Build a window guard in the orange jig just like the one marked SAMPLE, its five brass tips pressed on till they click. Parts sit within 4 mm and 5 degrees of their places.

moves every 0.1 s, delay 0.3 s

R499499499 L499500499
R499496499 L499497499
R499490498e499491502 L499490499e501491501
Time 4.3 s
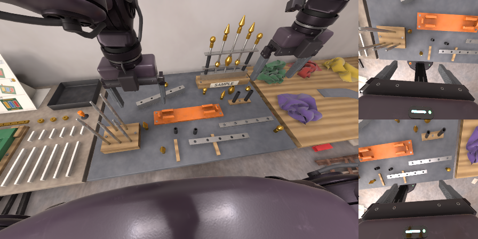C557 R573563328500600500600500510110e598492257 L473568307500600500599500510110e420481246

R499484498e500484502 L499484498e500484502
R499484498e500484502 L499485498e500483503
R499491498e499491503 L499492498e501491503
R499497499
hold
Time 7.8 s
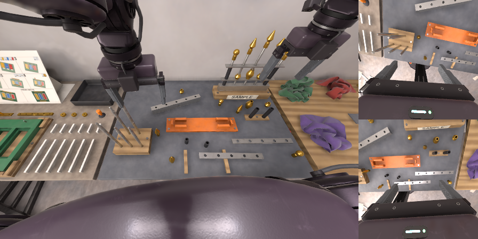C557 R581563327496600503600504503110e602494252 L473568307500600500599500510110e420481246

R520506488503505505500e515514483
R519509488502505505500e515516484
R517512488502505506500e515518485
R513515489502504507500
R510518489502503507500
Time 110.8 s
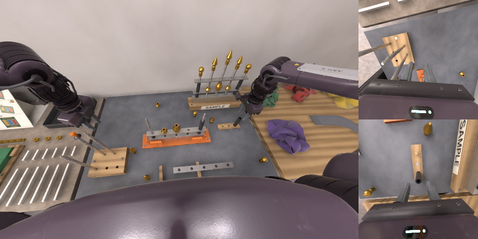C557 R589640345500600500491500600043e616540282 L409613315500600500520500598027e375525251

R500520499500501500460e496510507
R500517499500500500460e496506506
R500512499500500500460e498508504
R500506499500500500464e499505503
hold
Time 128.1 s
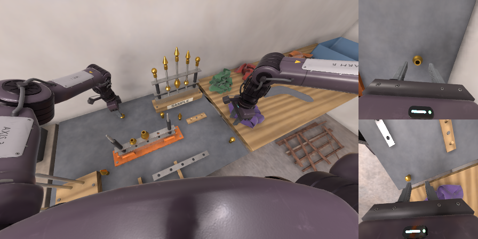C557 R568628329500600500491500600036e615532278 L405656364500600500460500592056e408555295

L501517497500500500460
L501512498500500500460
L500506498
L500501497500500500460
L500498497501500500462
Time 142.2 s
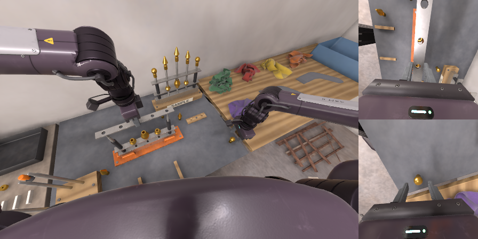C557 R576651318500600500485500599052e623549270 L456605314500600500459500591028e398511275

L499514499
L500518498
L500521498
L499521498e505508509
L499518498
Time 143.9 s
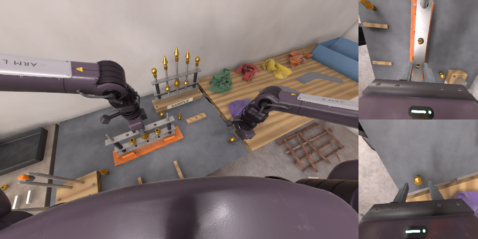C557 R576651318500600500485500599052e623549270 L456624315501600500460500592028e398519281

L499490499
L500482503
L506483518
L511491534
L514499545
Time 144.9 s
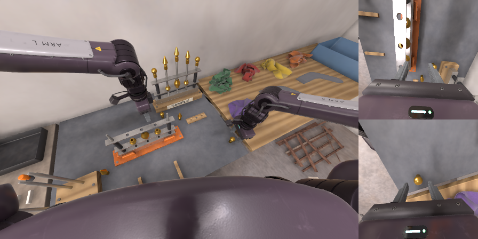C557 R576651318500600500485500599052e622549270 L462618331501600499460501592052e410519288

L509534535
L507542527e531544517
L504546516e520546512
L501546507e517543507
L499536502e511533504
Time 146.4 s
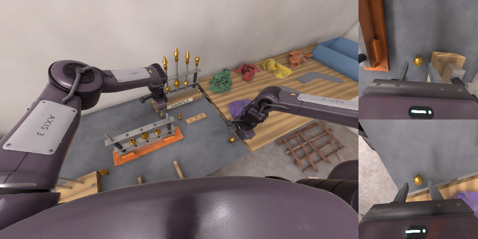C557 R575651317500600500485500599052e622549270 L472653363500600500460500592052e439549303

L499514497501500500460
L499506498
L499501498500500500500
L499499498500500500460
L499499498500500500470
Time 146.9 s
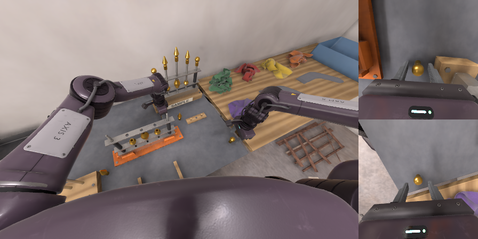C557 R575651317500600500485500599052e622549270 L472665363500600500459500591052e442559302

hold
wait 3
L499489498
L498477497
L493463492
L488456484e469472497
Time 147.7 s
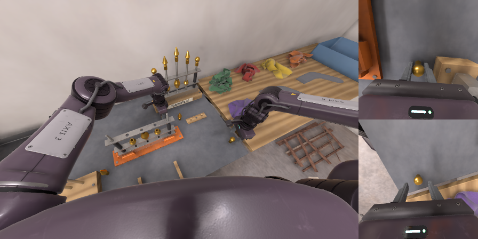C557 R575651317500600500485500599052e622549270 L472665363500600500459500591029e443559303

L481456474
L476462466
L473466462
L473468462
L473468462
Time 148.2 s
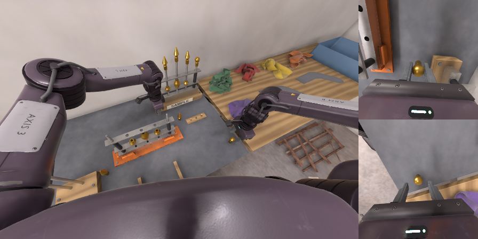C557 R575651317500600500485500599052e622549270 L469649359500600501459499591029e427546301

L473468461
L473468461
L472468462e471478469
L472468462e474475465
L473468461e474479462
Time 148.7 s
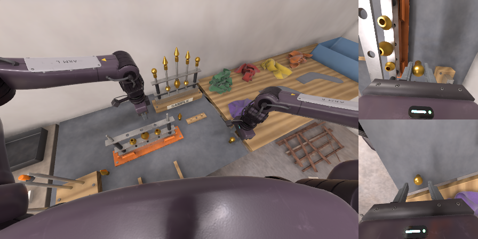C557 R576651317500600500485500599052e623549270 L455631339500600501459499591029e402534289

L472468461e477481460
L472468462e478485458
L473469463e481488457
L476472465e485493460
L481478473e490496469
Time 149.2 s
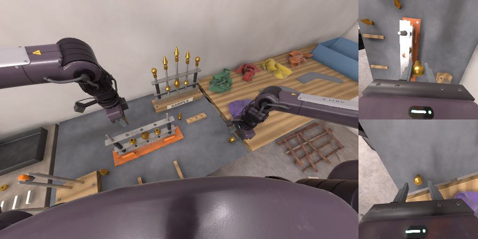C557 R576651318500600500485500599052e623549270 L440613319500600501459499591029e386522268

L487485481e495496479
L493492490e499496490
hold
hold
hold
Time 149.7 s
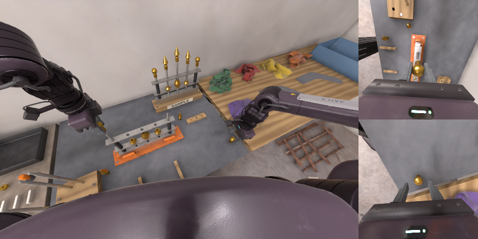C557 R576651318500600500485500599052e623549271 L428599303500600501459499591029e377519249

hold
hold
hold
hold
hold
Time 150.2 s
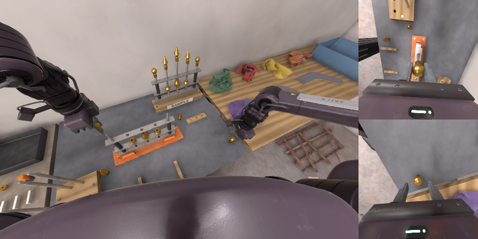C557 R576651318500600500485500599052e623549270 L426598301500600500459500591029e377518247

R500508499 L501507500500501501500
R500518499499500500500 L502515500
R501524499 L501517500500500501500
R500525500500500500460 L500515499
R500522499501500500460 L500511499
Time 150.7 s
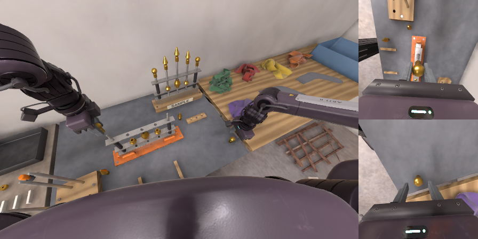C557 R576654318500600500485500599052e623549271 L427600302499600500460500592029e377518249

R500515498501500500460 L500509498
R500507498 L500509498
L500511498
R499499500500500500460 L499511499
L499512499
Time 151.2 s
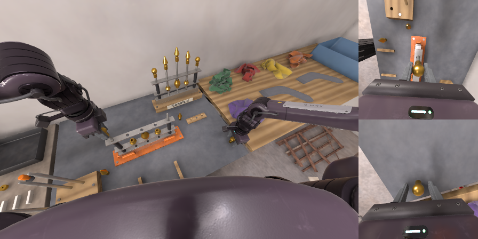C557 R576665317500600500485500599048e620553275 L427608302498600500460500592029e377520251

L499513498
R500499499 L499517497e502502506
L498517498
hold
hold
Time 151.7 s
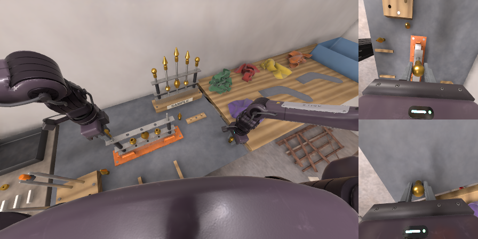C557 R575666318500600500485500599029e619553277 L427611303498600501460499592029e376522254

hold
hold
L498510495
L498503495
L499495496
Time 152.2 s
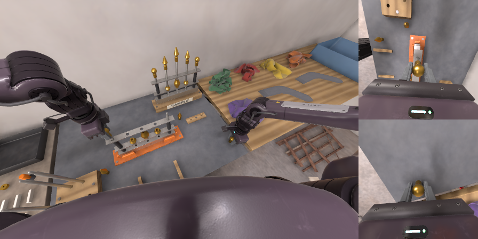C557 R575665319500600500485500599029e619553278 L427611304498600502460497591029e377521254

L500487496
R500499498 L500481496
L501482495
L501489496
hold
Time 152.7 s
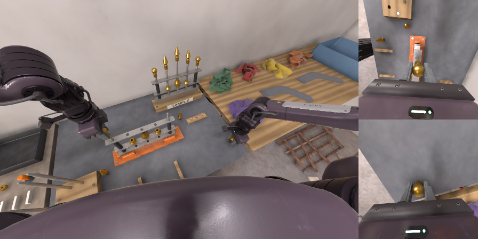C557 R576665318500600500485500599029e620553275 L427608302498600501460498592029e378521251

hold
hold
L500506497
L500512497
L500514497
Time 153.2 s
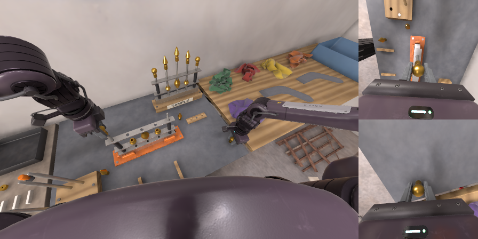C557 R576665318500600500485500599029e620553275 L427604302498600501460498592029e377520250

L500513497499500499516e503501507
L500508497
hold
hold
hold
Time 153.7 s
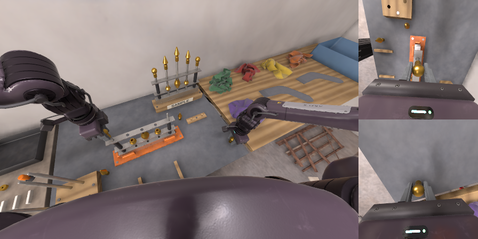C557 R576665318500600500485500599029e620553275 L427610302498600502460498592029e377521251

L500500500499500500500
R500498499 L500498500
R499489499 L500491499
R496479500 L499481498
R484471500 L499469498
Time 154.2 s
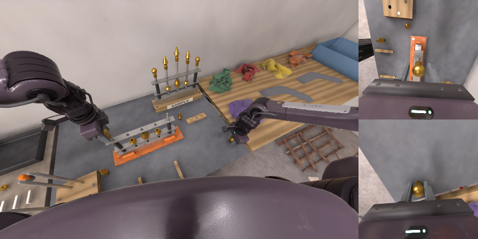C557 R576665318500600500485500599029e620553276 L427611302498600500460499592045e377521252

R471466501 L499461498
R462466503 L498457497500500499500e505485489
R456468504 L497459496e507479486
R455470503 L498468496500500499500e509479487
R455470503 L499478497e508484491
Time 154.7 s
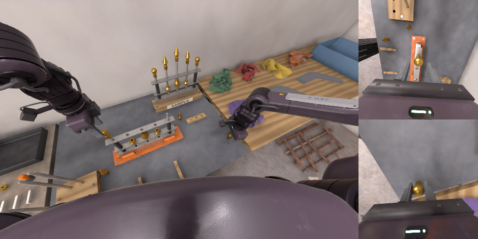C557 R567652319500600500485500599029e619550277 L427596302499600500460499592045e377518249

R456470503e471484529 L499489498e505492497
R455469503e467471528
R455469504e461467526
R455469504e461467521
R456470503e462473517
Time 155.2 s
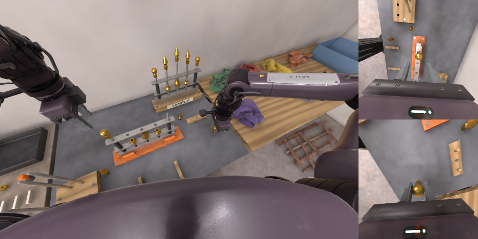C557 R543635321500600500485500599029e607543292 L426583301500600500460500592045e380510242

R456469503e461473513
R457469503e460473509 L501499498
R457469504e460476506
R457470504e458475502
R457470504e458477500
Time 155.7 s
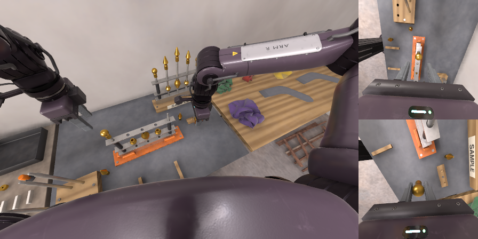C557 R521621324500600500485500599029e587526303 L426584300500600500460500592045e381510242

R458470503e461482498
R462473503e462481494
R471479502e470484493
R481485501e480492496
R492492500e490498499
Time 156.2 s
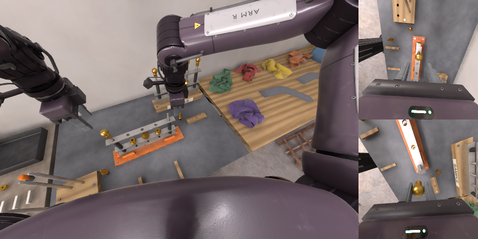C557 R496604327500600500485500599029e565513304 L426583300500600500460500592045e381510242

Re497500500
hold
hold
hold
hold
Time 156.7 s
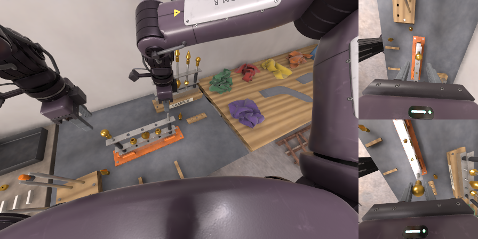C557 R487598328500600500485500599029e556509302 L427584300500600500460500592045e381510242

R502499498 L502499499
R503500498
hold
R502499499
hold
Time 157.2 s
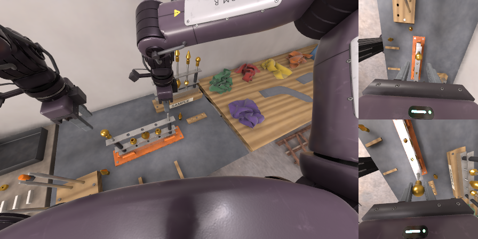C557 R487598328500600500485500599029e556509302 L427584300500600500460500592045e381510242

L501499498
hold
hold
R502499499
hold
hold
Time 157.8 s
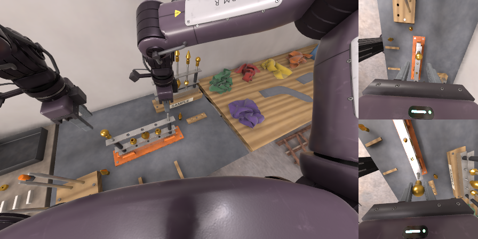C557 R487598328500600500485500599029e556509302 L427583300500600500460500592045e381510242

R501508499499500501500
R501516499498500502500
R501517499498500502500
R501514499
R502511498
R502509498
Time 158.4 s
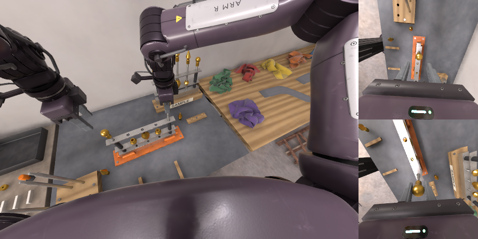C557 R487602328499600498485502599029e557511303 L427583300500600500460500592045e381510242

R501509498
R500511498
R500512499
R501512500
R502512499e496505502
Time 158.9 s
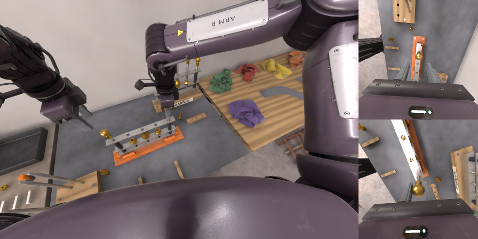C557 R487608327498600497485502599029e557515306 L427583300500600500460500592045e381510242

R502516498e496507503
R502517498e496508504
hold
R503516499498500499500
hold
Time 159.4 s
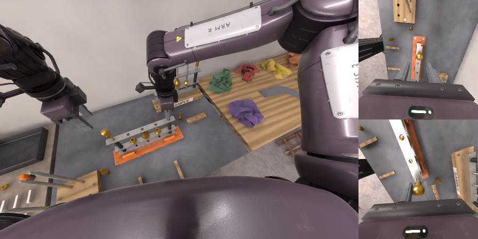C557 R486611329497600498485501599029e555516307 L427583301500600501460499592045e381510243

R504516497
hold
R504514497
R504508498
R504501498
